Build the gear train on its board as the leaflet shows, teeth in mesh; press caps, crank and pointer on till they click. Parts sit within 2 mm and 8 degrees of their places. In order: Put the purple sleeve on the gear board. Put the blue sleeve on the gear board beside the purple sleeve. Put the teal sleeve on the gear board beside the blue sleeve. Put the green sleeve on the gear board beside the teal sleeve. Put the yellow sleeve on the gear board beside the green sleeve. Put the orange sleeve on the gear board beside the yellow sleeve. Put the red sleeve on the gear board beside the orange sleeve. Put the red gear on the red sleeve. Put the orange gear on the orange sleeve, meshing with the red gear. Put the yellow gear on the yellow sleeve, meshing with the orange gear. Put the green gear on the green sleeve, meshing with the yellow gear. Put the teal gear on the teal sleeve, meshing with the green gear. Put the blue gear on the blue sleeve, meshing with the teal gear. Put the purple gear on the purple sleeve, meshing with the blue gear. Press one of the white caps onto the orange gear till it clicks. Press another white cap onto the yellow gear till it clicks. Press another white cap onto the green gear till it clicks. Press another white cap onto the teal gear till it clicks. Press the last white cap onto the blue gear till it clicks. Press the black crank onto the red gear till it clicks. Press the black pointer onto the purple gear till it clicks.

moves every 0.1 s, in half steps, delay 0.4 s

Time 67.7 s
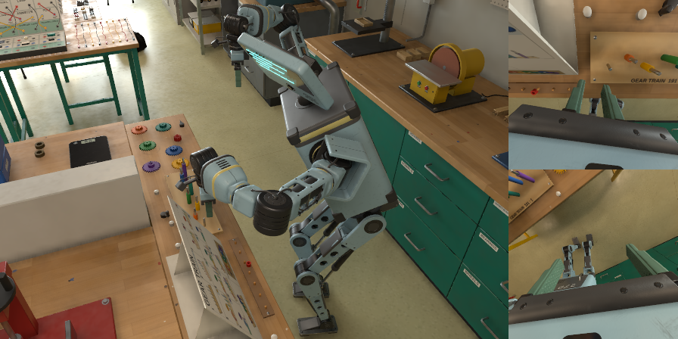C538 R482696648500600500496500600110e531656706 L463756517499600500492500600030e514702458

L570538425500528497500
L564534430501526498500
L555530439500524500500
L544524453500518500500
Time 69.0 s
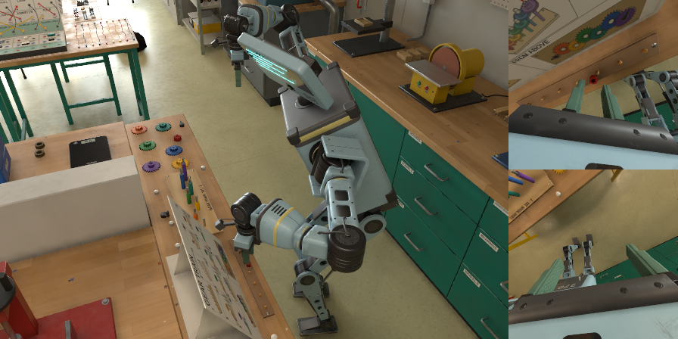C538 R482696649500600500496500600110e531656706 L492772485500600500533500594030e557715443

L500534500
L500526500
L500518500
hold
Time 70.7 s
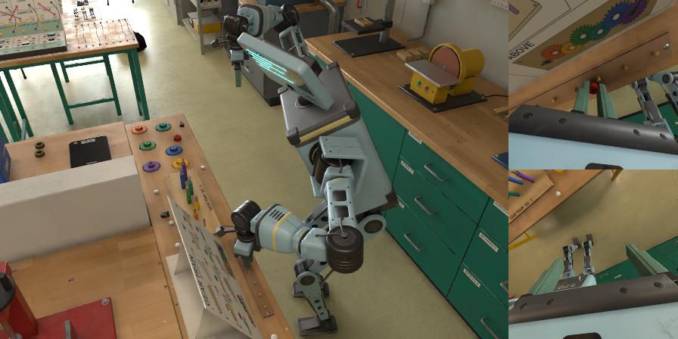C538 R482696648500600500496500600110e531656706 L491776485500600500533500594014e556716443

L435480571500466500500e397468531
L434490576500466500500e397472538
L433498575500466500500e404474543
L433500575500466500500
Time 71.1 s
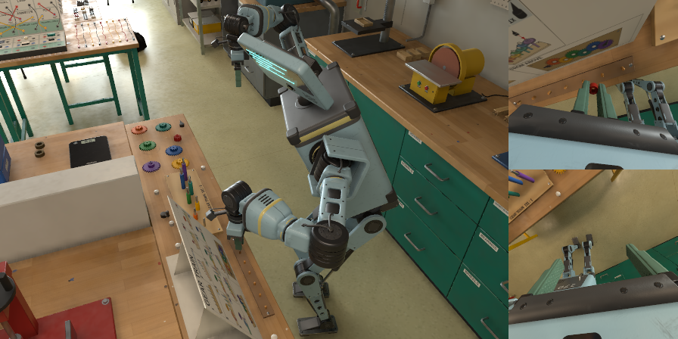C538 R482696648500600500496500600110e531656706 L481765497500600500516500599014e540710446

L431500576502466501500
L435502574502468501500
L444506563499472502500
L455510551499476502500
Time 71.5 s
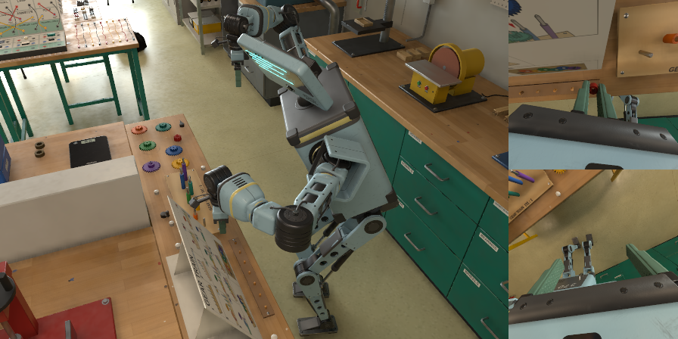C538 R482696648500600500495500600110e531656706 L467764513501600500490500600014e518705455

L471516533502484501500
L484518518502492501500
L494512505
hold
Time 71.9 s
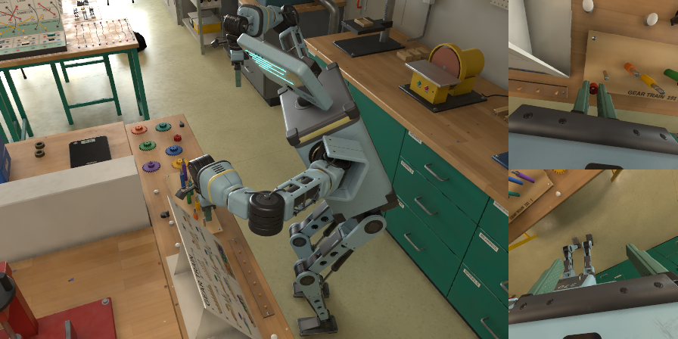C538 R482696649500600500496500600110e531656706 L455765527500600499469501595014e503704467

hold
L500500500
hold
hold
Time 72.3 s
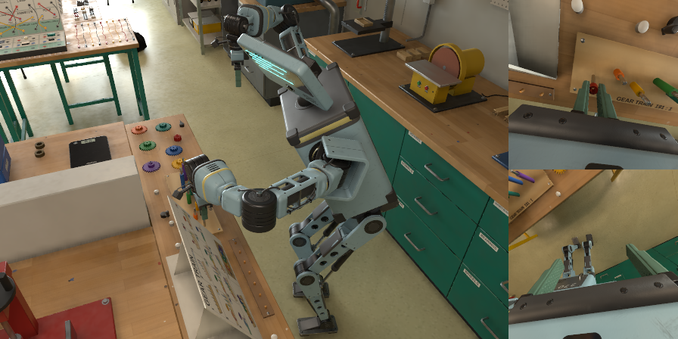C538 R482696648500600500495500600110e531656706 L453767529500600500466500594014e501705469

L500502500
L500506500
L500510500
L498512499
L500512500
L500512500
L500512500
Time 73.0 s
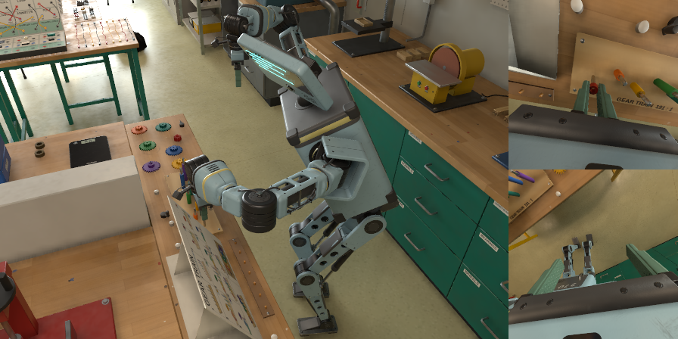C538 R482696649500600500496500600110e531656706 L453769529500600500466500594014e501705469

L500512500
L500510500e499498502
L500510500e499498502
L500510500
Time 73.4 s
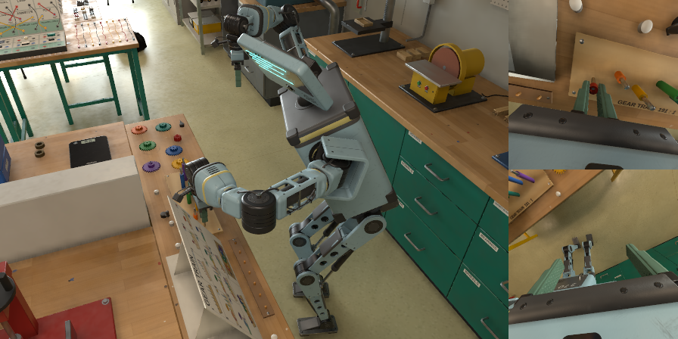C538 R482696648500600500496500600110e531656706 L453771529500600500466500594014e501706469

L501512498
L500512500
L500512500
L500512500
